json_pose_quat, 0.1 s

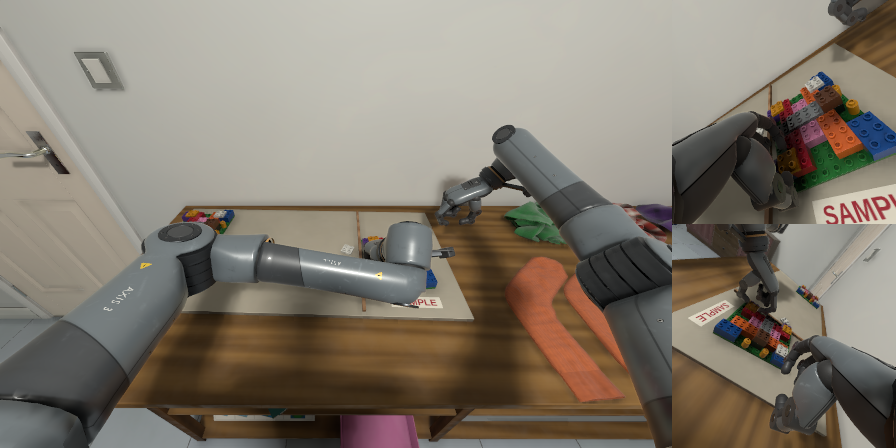R 678 -297 100, 0 1 -100, 4 100 1, 16, tips 17 23 108, 26 69 109, 6 44 75, -13 40 66. L 538 -92 42, 0 -1 -100, -96 -28 1, 19, tips 17 -22 108, 26 -70 109, 6 -45 70, -13 -41 63. Base. Head 3 38. Camera 137 4 505, 79 4 -61, 5 -100 0
{"right": {"position": [0.678, -0.297, 0.100], "rotation": [0.001, -0.022, -1.000, -0.003], "gripper": 0.016, "thumb": [0.017, 0.023, 0.108], "index": [0.026, 0.069, 0.109], "middle": [0.006, 0.044, 0.075], "ring": [-0.013, 0.040, 0.066]}, "left": {"position": [0.538, -0.092, 0.042], "rotation": [0.005, 0.801, -0.599, 0.002], "gripper": 0.019, "thumb": [0.017, -0.022, 0.108], "index": [0.026, -0.070, 0.109], "middle": [0.006, -0.045, 0.070], "ring": [-0.013, -0.041, 0.063]}, "base": [0.000, 0.000, 0.000], "head": [0.050, 0.656]}

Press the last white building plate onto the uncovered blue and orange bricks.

{"right": {"rotation": [0.002, -0.022, -1.000, -0.004], "ring": [-0.013, 0.040, 0.067]}, "left": {"position": [0.538, -0.092, 0.048], "gripper": 0.018, "thumb": [0.018, -0.023, 0.108], "middle": [0.006, -0.044, 0.074], "ring": [-0.013, -0.040, 0.066]}}
